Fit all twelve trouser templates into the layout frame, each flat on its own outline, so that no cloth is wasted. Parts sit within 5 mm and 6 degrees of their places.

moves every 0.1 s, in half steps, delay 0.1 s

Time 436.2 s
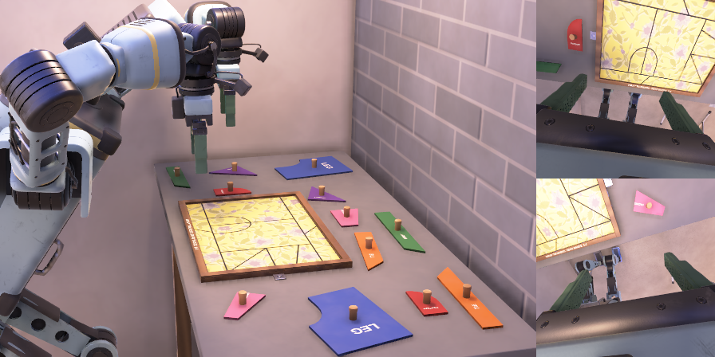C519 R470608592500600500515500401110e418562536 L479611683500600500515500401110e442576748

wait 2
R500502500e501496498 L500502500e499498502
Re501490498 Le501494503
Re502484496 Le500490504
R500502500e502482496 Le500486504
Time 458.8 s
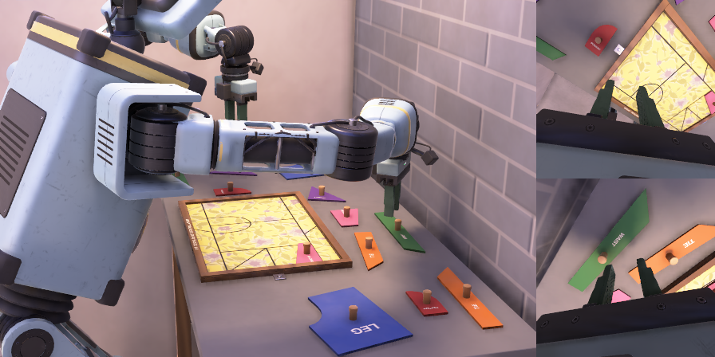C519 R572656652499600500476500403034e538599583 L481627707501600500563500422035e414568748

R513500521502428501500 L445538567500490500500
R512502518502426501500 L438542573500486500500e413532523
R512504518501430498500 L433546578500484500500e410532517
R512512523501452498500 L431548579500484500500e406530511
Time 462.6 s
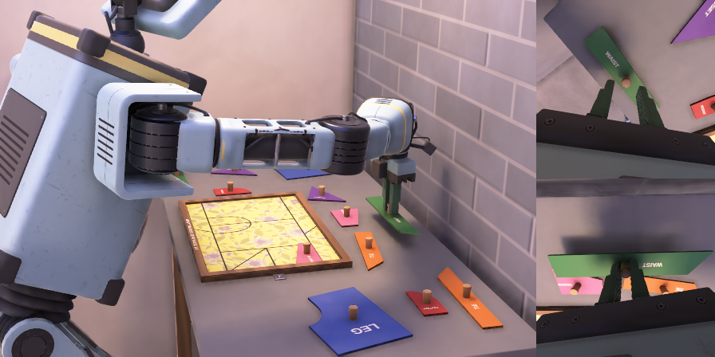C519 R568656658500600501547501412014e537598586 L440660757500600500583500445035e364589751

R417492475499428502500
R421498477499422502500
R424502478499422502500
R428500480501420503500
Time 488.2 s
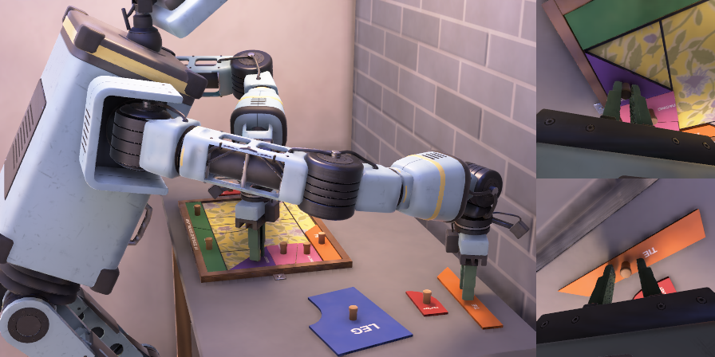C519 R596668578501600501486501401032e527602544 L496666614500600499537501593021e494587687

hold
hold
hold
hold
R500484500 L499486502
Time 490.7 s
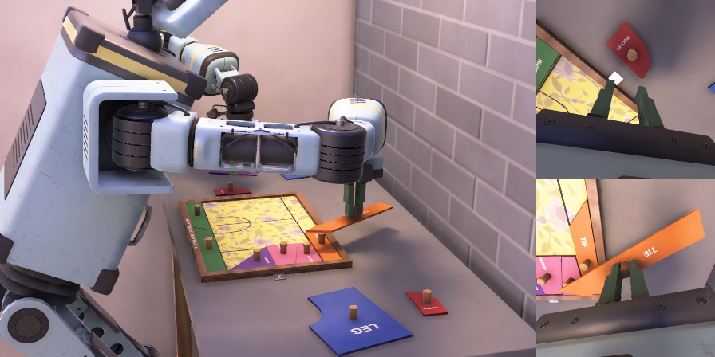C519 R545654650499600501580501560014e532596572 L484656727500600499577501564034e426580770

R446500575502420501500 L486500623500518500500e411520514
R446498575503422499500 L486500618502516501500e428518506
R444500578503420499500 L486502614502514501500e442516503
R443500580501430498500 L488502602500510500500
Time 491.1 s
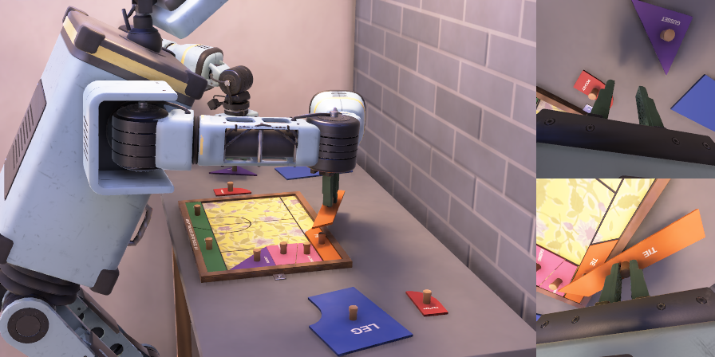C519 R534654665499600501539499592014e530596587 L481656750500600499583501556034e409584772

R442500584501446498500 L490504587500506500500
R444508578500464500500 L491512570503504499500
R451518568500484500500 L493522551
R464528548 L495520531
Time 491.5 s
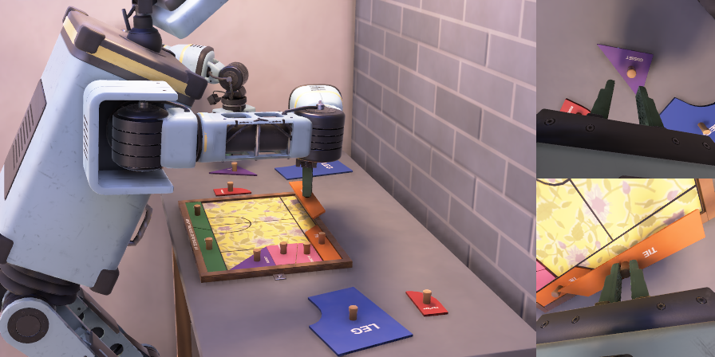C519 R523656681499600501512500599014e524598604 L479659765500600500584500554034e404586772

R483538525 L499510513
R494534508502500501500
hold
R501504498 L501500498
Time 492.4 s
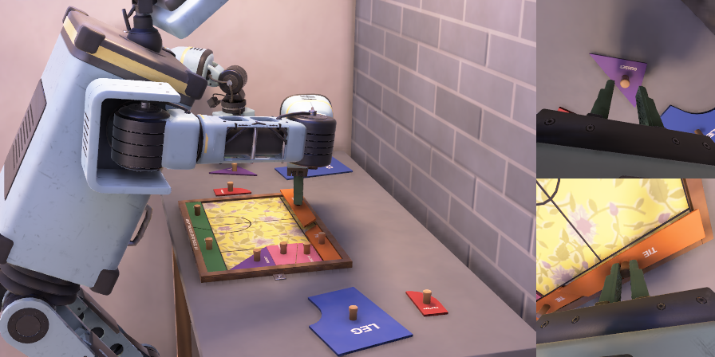C519 R520664684499600500511500599014e522602607 L479664767500600500584500554034e405587772

R500516500 L500538500
R504510502e498498504 L500522500
R506506502 L500508500
R506502502
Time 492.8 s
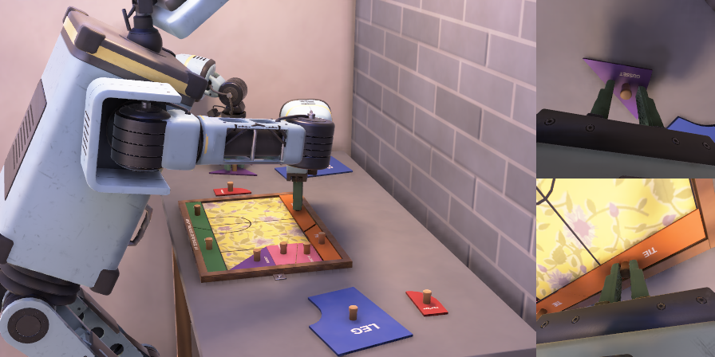C519 R521666685499600500511500599014e522602608 L479669767500600500584500554034e406588772

hold
hold
hold
R500502500500500500520 L500500500499500502466
hold
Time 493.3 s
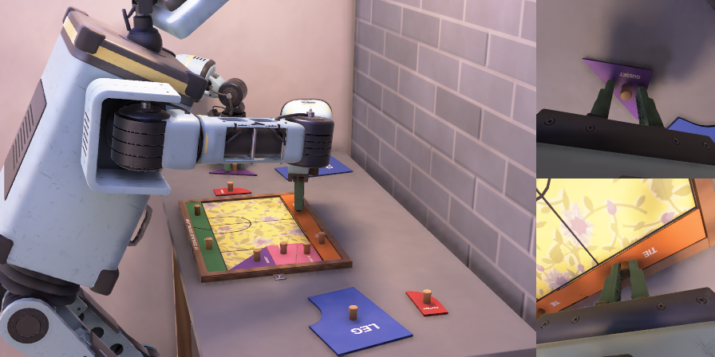C519 R521666685499600500511500599014e521603608 L479669767500600500584500554034e407588772

hold
hold
hold
hold
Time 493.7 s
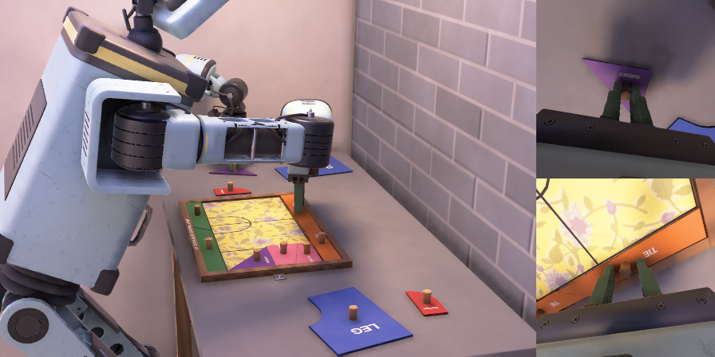C519 R521666685499600500511500599034e521603608 L479669767500600500584501554014e407588772

R501484498 L501484498
R501456492 L500456496
R505444467 L501438477
R511454430 L504438445500496500500
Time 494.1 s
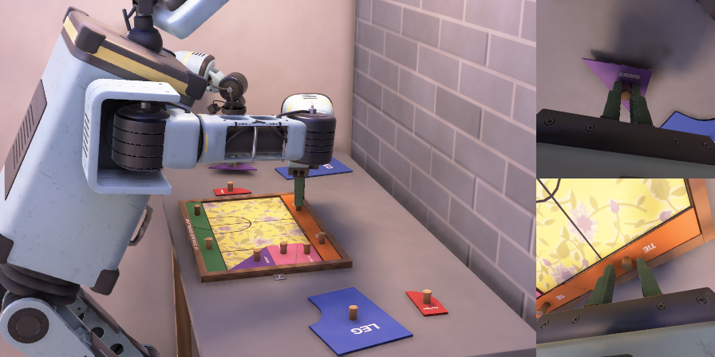C519 R521658680499600500511500599034e524599605 L479660763500600500584500554014e405587772

R517474401500504500500e540482404 L507454414500490500500
R521490387500508500500e536490387 L509476393500482500500
R519498380500508500500e528496379 L507492383500474500500
R518502377499510502500e519498380 L506498381500470500500
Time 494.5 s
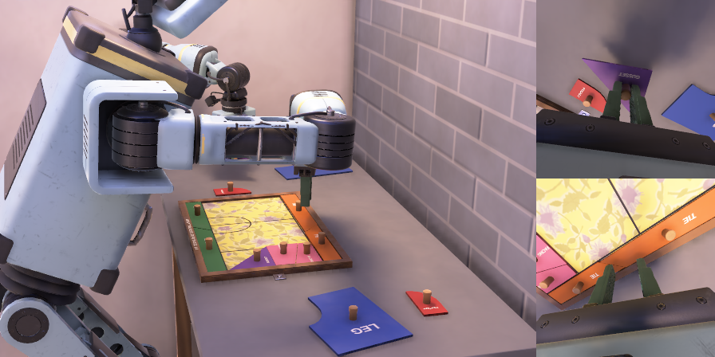C519 R525656659500600501515499599034e531597582 L480655743500600500577500564014e410585772

R520500378499510502500e509496380 L509498380498468499500
R520502378500510500500e499494382 L509500380497466501500
R519500380498510499500 L509500380499464502500
R518502377497510501500 L508500377500464500500
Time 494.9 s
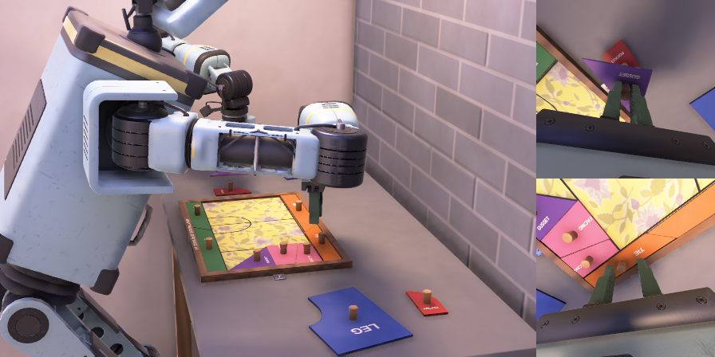C519 R529656633500600501523500597034e531596556 L482655718500600500559500581014e429581770

R520500378500510500500 L509498380498466499500e610486463
R520500378500510500500 L509500380498466499500e615486452
R519500380500508500500 L509500380500466500500e618488440
R519502380500510500500 L508500381500466500500e614494429
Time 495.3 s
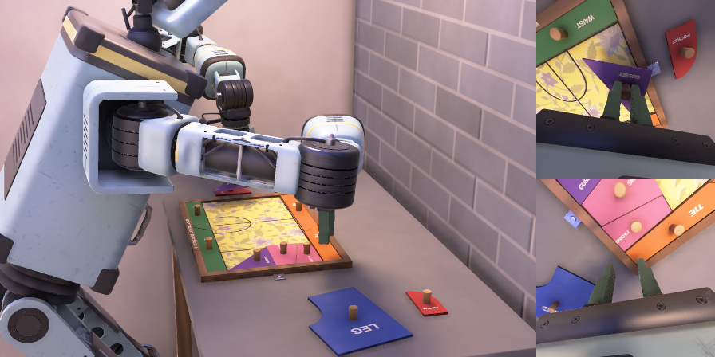C519 R533656607500600501529499596034e523594530 L483655692500600500538500593014e453578760

R520500378500510500500 L509498380500464500500e611496415
R518502379497510501500 L507500379500464500500e604500406
R519500382498510499500 L509498380500466500500e595506397
R518500388500508500500 L508500381498466499500e580504395
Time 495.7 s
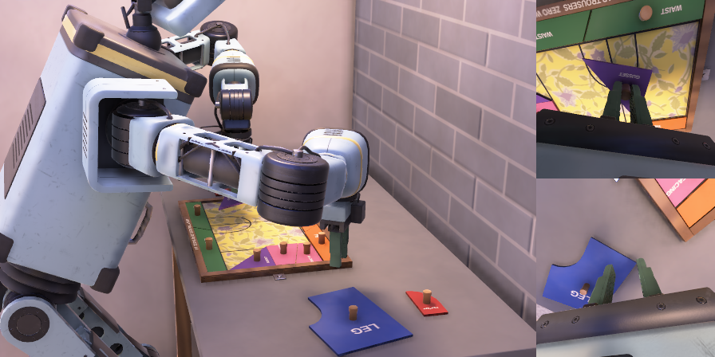C519 R538656578500600501537499593034e508593510 L485655663499600500510500599014e476578739

R519500397500506500500 L508498381498466499500
R516504409 L507498379500468500500
R511514429 L507502383500472500500
R509522449 L507502388498480499500
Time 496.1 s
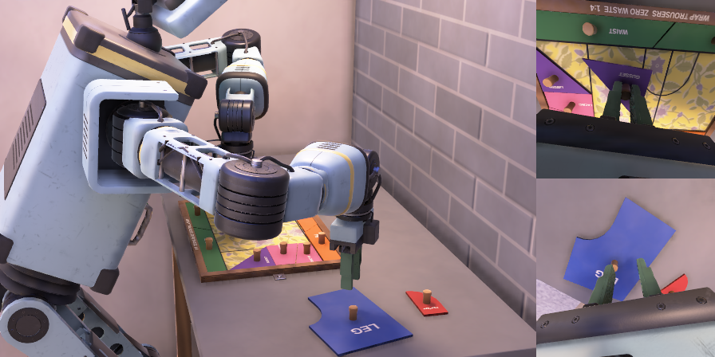C519 R541658560500600501539499592034e495592499 L486655637499600500488500599014e489580715

R505520469 L506508400498488499500e526512400
L506516415e518514414
R501502498 L504528441e510518441
L502538470
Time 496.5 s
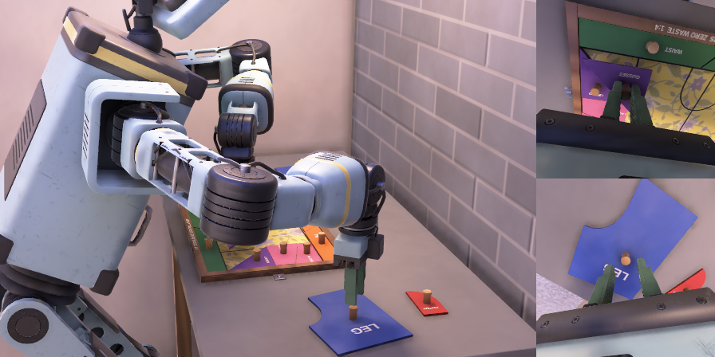C519 R541660557501600501539499592034e493593498 L487659621499600500485500599014e493583696

L502534490
L501518498
hold
hold
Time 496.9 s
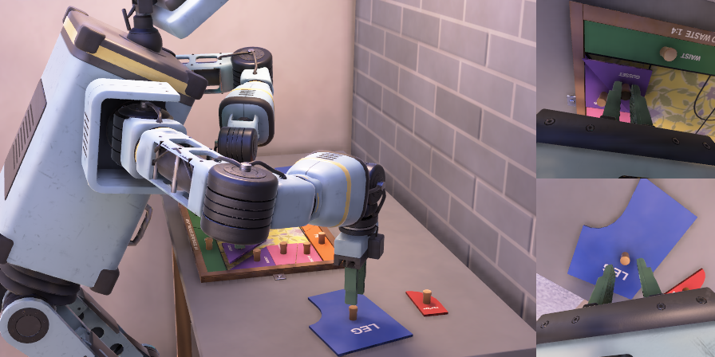C519 R541660557501600501539499592034e493592498 L487663620500600499485501599014e493586695

hold
R500518500 L498508506
R497536501 L494516508499502502500
R497544501 L496518505
R500538500 L499514502500500500500
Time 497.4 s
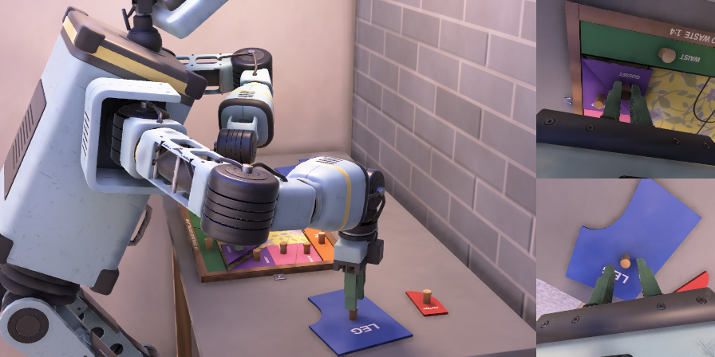C519 R541665558500600501539499592034e494594499 L486665621499600499485501599014e493588696

R500522500 L500510496
L501506492
L501502494
hold
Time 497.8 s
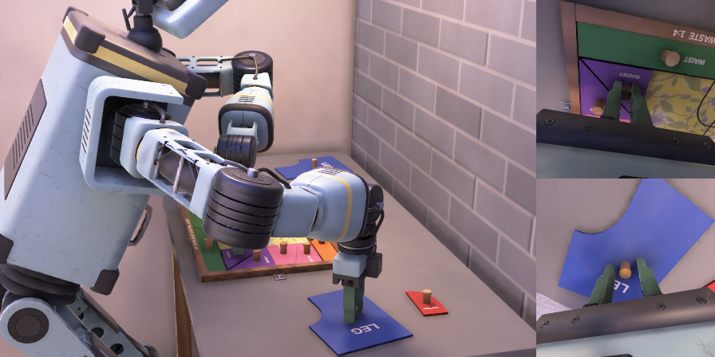C519 R541669558500600501539499592034e494594499 L486667620499600499485501599014e494589694

L500500500
hold
hold
R500500500500500500466 L500500500500500500520
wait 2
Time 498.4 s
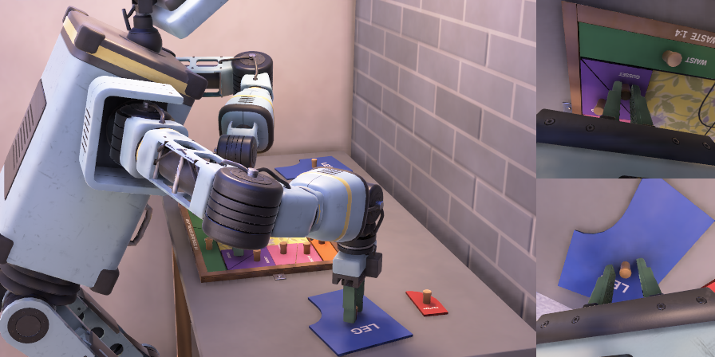C519 R541669558500600501539499592024e494594499 L486667620499600499485501599028e494589694

hold
hold
hold
R500484500 L501486503
R499458502 L502458505
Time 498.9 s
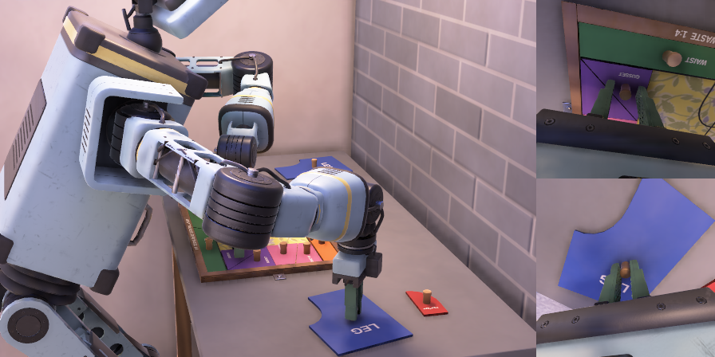C519 R541668558500600501539499592015e494594499 L486666621499600499485501599034e494588695

R494440519 L508446527
R481438548500498500500 L519454561500498500500
R472452579500490500500e539490526 L528470591500494500500
R463476600499478502500 L532486608500490500500
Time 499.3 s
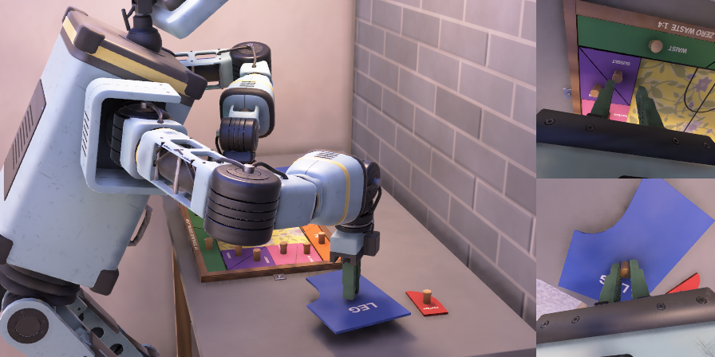C519 R537656567501600501536499593015e497592501 L490656632500600499483501599034e491582707

R459490609499470502500 L534498613500488500500e465490607
R459498609500464500500 L536500614500486500500e457492604
R459500609502462501500 L536500614502484501500e452492595
R459500609502462501500 L534502613502484501500e449494587
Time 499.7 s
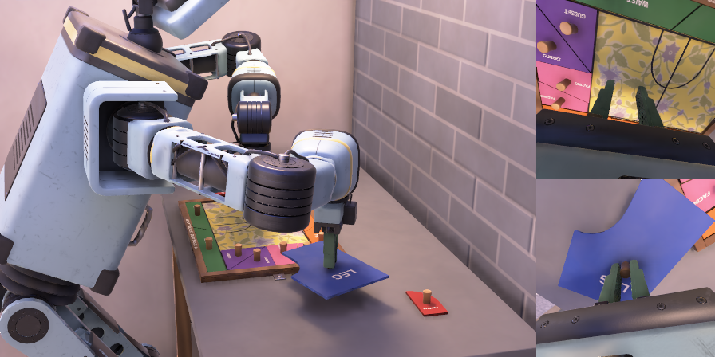C519 R530655587500600500515500599015e512593515 L497656653500600498475501597034e483580730

R459500611502460501500 L537500612500484500500e446498579
R457500610500460500500 L534502613500484500500e441502577
R459496611500460500500 L536498614501484498500e441498566
R459500609502462501500 L534502613502484501500e446500555
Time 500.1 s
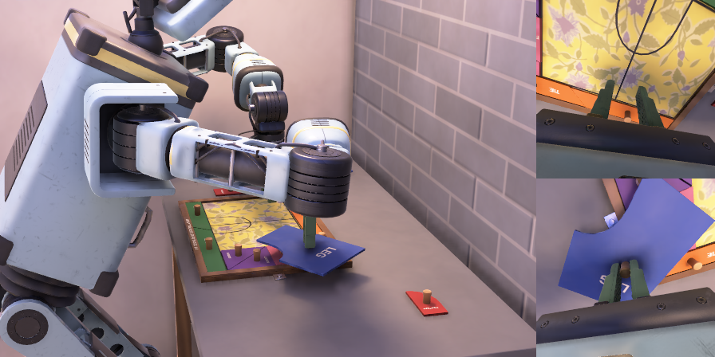C519 R520654614500600500482500598015e526594537 L506655680500600498462501592034e470580746

R458504606502462501500 L534504613502484501500e449504548
R459498609503460499500 L537498612501484498500
R459498611500460500500 L534500613500482500500
R459498611500460500500 L534500613502482501500
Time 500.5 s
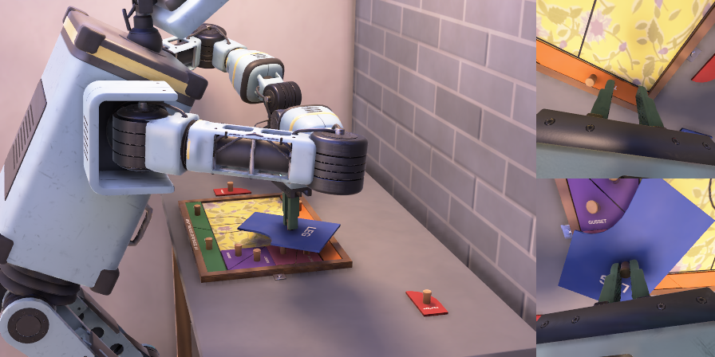C519 R512655634500600501458499591015e532596563 L513656701500600499452501588034e459581756

R459500609500462500500 L536500614503484499500
R459500609502462501500e488496617 L537500612501484498500
R459498609503462499500 L535500611500484500500
R459498609503462499500 L534500613500484500500e488504508
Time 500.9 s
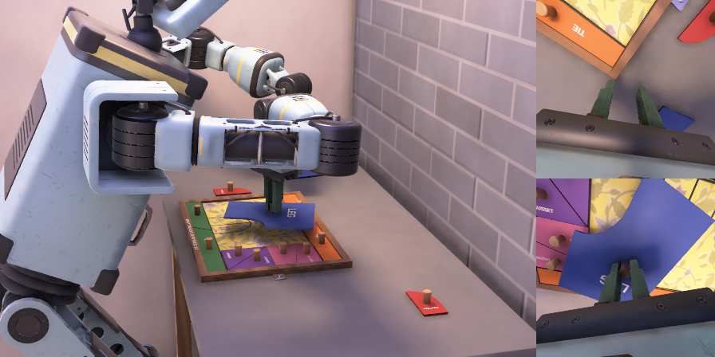C519 R502655661499600500431499572015e530596589 L521656728500600499440501580034e453583760

R460500607502470501500 L536500614501484498500e497504503
R462502601500478500500 L536500614503484499500e503504497
R467506590501488498500 L534500608503486499500
R472518575 L533500604501488498500
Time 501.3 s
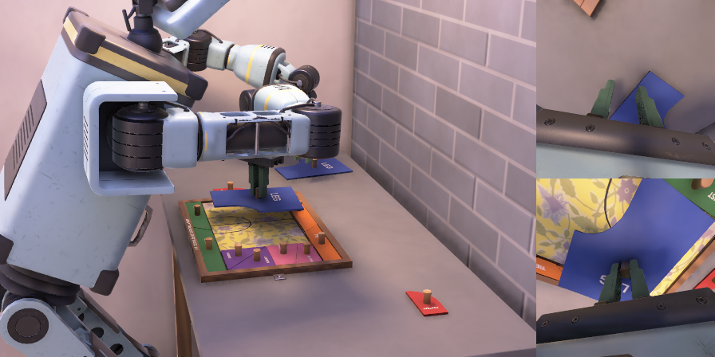C519 R494655683499600500419500559015e521596610 L529656753500600499431501573034e454584760

R482530551502500501500 L530504592500492500500
R491538526 L527506579500496500500
R499534508 L523512562503498499500
L515520546
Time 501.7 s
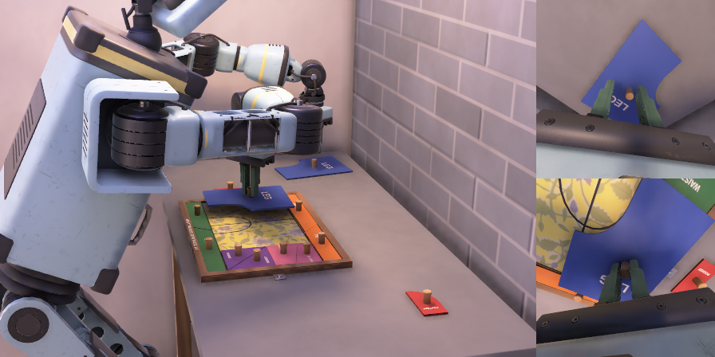C519 R491661690499600501419499559015e516601617 L534657769500600499428501570034e460588756

L510520526
L504512511
R500500500
hold
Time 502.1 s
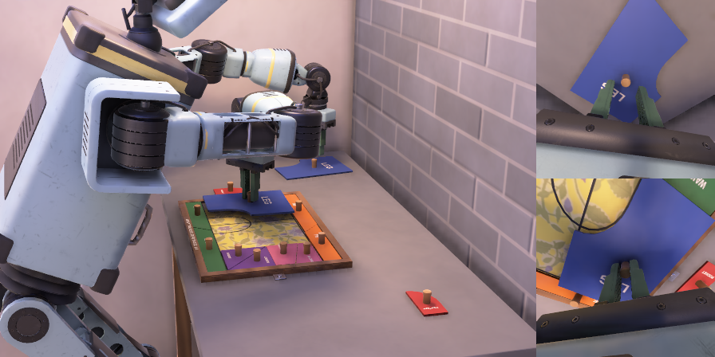C519 R491662690499600501419499559015e516601617 L536660774501600499428501570034e462591754

hold
R496506498 L500518500
R494512498498498499500 L501536498
R496516498 L500544496
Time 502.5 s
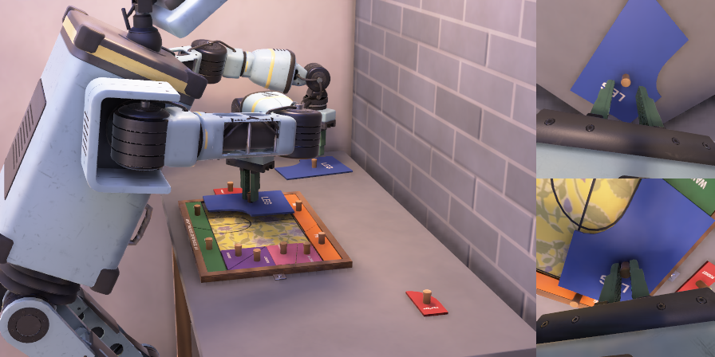C519 R491664690499600500419499559015e516602617 L536664774501600500428501570034e463593754

R500514500 L501536498
R501510503 L500522500
R500504504
R500502504
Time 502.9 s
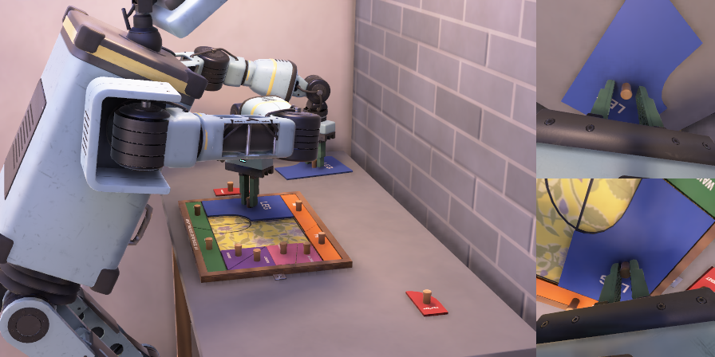C519 R491666690499600500419499558015e516603618 L536669773501600500428501570034e464595753

hold
hold
R500502500501500498519 L500500500500500500466
hold
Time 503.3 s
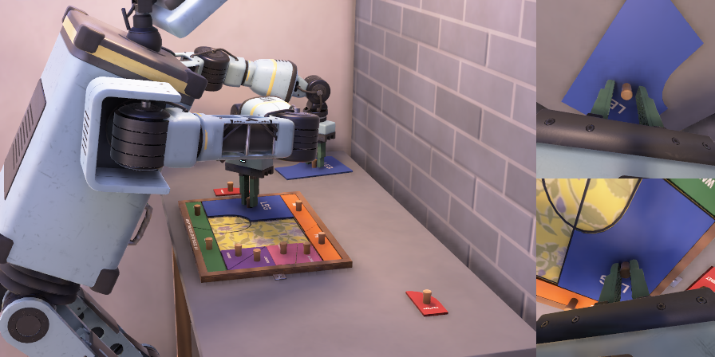C519 R491666690500600500419500558023e515603618 L536669773501600500428501570024e464595753

R500502500500500500500
hold
R501494498 L500496500
R502472496 L499472497
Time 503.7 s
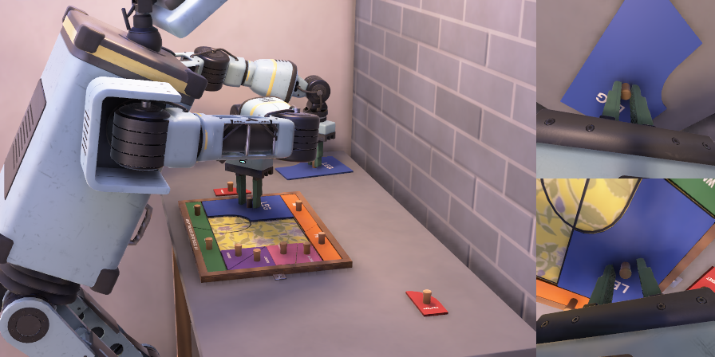C519 R491666690500600500419500558034e515603618 L536669773501600500428501570015e464595753

R507450490 L497446492
R524448465500502500500 L491434466
R548460436500506500500e545472437 L483442434
R562478418500514500500e550480415 L474464408499502502500e465462524
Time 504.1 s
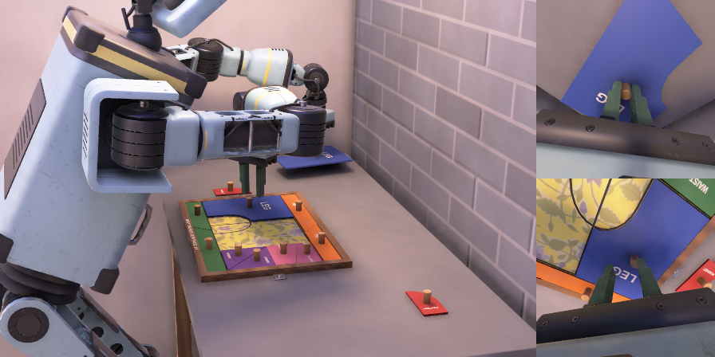C519 R498656681500600501421500561034e521597610 L533656764501600500428501570015e458588757

R566492409500520500500e546492404 L470484393
R567498407499526502500e539496399 L469496386499504502500
R569500406499530502500 L469500386
R569500406500530500500 L470502384498504499500
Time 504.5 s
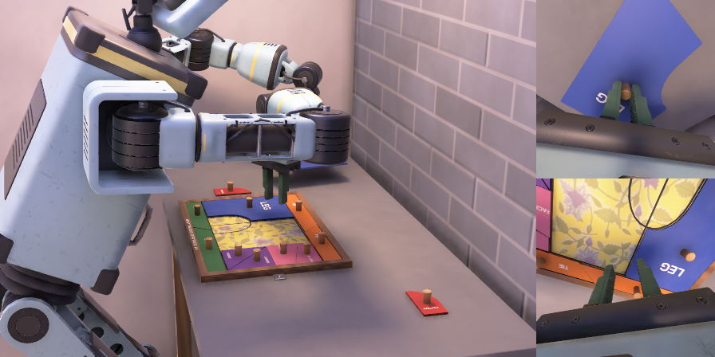C519 R512655661500600501434499575034e530596588 L526655740500600500430500572015e454583760

R567502407500528500500 L470500384498504499500
R567500407498530499500 L469498386499506502500
R569500406498530499500e504492401 L469498386e524488484
R569500406500530500500e497490401 L469500386500504500500e529488478
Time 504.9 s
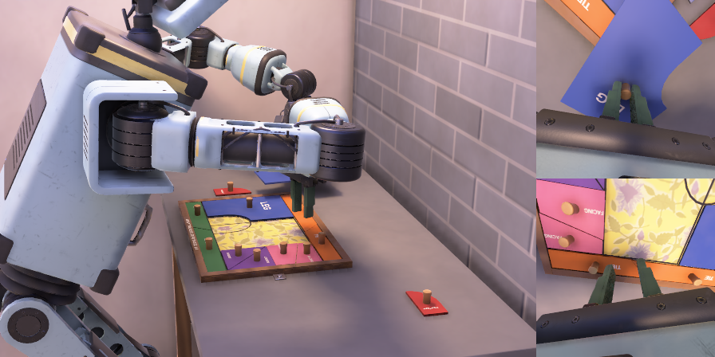C519 R525655643500600501450500587034e532596566 L520655719500600500432500574015e456581758

R569500406500530500500e490494402 L467500385500504500500e535490474
R567500407500528500500e484496410 L471498387498504499500e540492467
R567502405500528500500e480496415 L471500387497504501500
R569500406500530500500 L469500386499504502500
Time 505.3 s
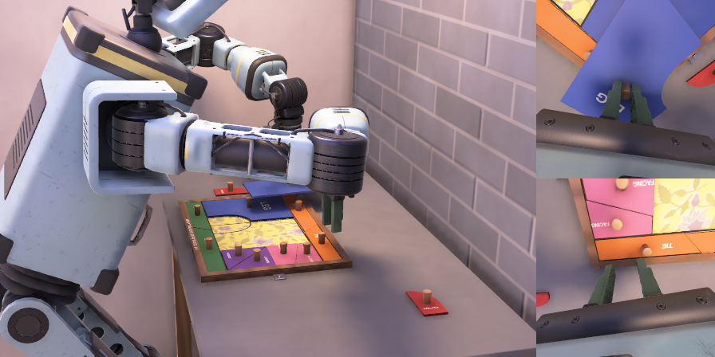C519 R540655623500600501470499595034e529594546 L513655694501600500435501576015e465579751

R568500408500530500500 L468498388500504500500
R568500408498530499500 L468498388500504500500
R568500408498530499500 L470500389500504500500
R569500406500530500500e475492448 L471502391500504500500e554496425
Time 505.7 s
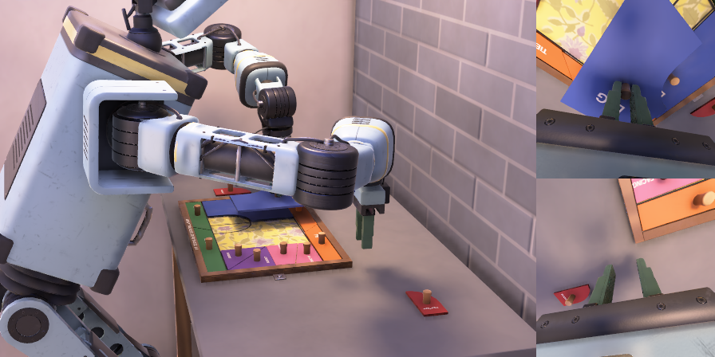C519 R554655603501600501492499600034e523594532 L506655670500600500437500577015e477579738

R567500405500528500500 L472504398e548494425
R565498410500524500500 L477512413
R560500417500518500500 L480522430
R553506429498512499500 L489534460
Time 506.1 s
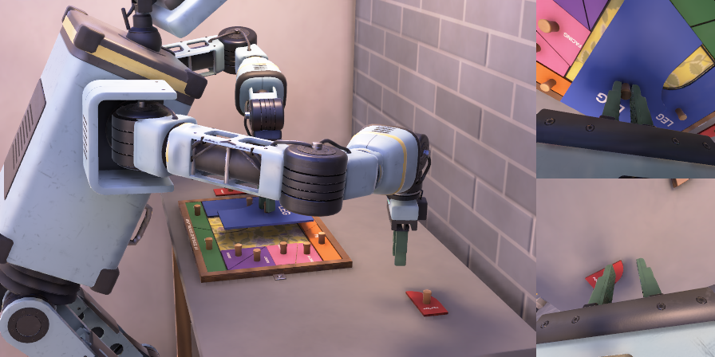C519 R570656581500600502511498599034e519593524 L500658650500600500438500578015e486580724

R546508439 L496538483
R533516455 L500526496
R522522468501502498500
R512516483
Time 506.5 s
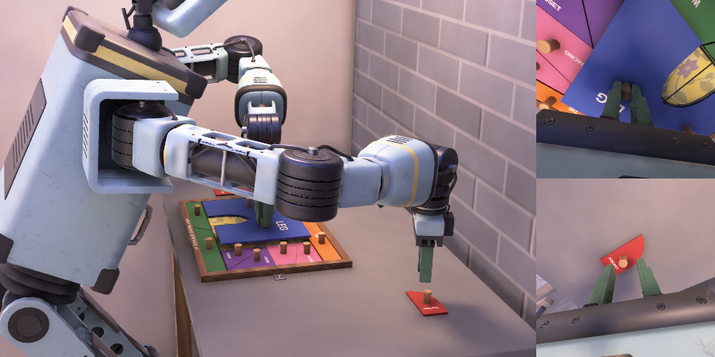C519 R576659572501600501513499599034e518595522 L500663649500600500437500578015e487584721

hold
hold
L499500502
hold
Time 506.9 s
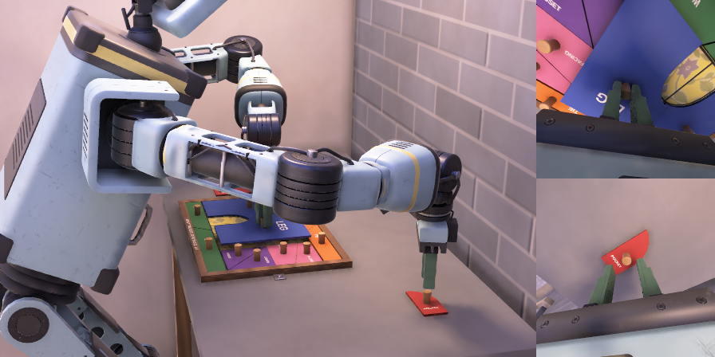C519 R576659572501600501513498599034e517595522 L500663649500600500437500578015e487584721

hold
L498506499
L496512500
L497516501499502502500
L500514500
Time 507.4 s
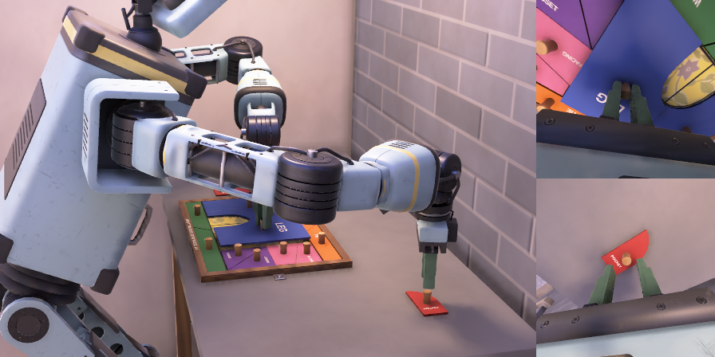C519 R576659572501600501513498599034e517595522 L499665649500600500438500578015e487585721

L501508498
L501504498
L501502498
L501502498
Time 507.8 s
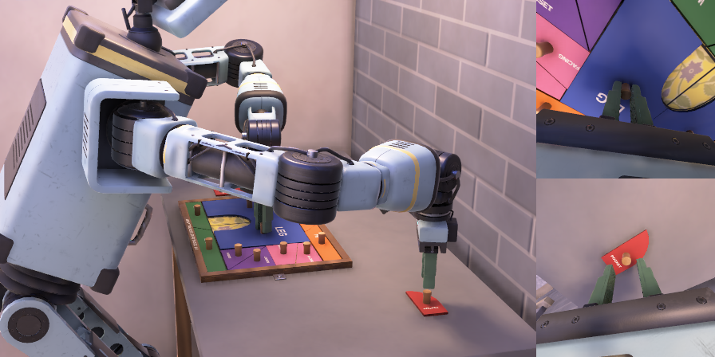C519 R576659572501600501513498599034e517595522 L500666649500600500438500579015e487586721

hold
hold
L500500500500500500519
hold
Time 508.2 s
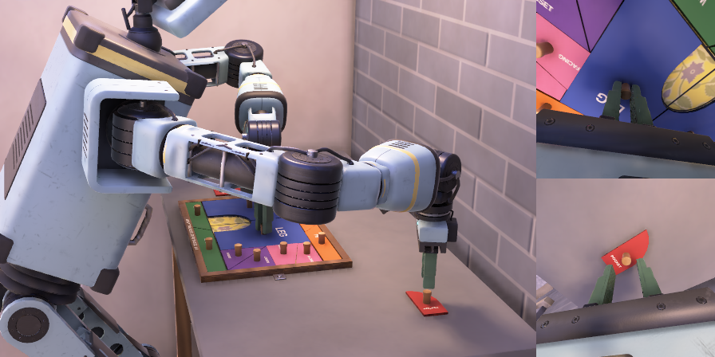C519 R576659572501600501513498599034e517595522 L500666649500600499438500579019e487586721

hold
hold
L499496502
L498474504
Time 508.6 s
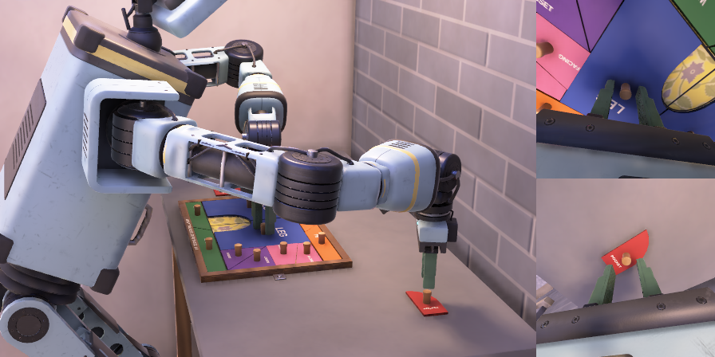C519 R576659572501600501513498599034e517595522 L500666649500600500438500579034e487586721

L497452512
L490450539
L479462569e462466568
L473478593e446474584
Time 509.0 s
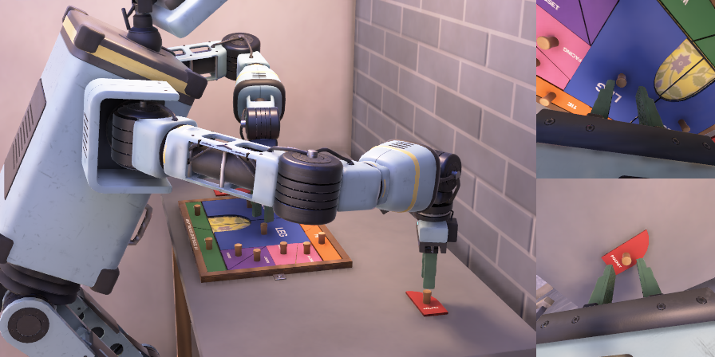C519 R576659572501600501513498599034e517595522 L498658654500600500438500579034e482580730

L471490603e435484590
L468498608500500500500
L466504608
L468500608
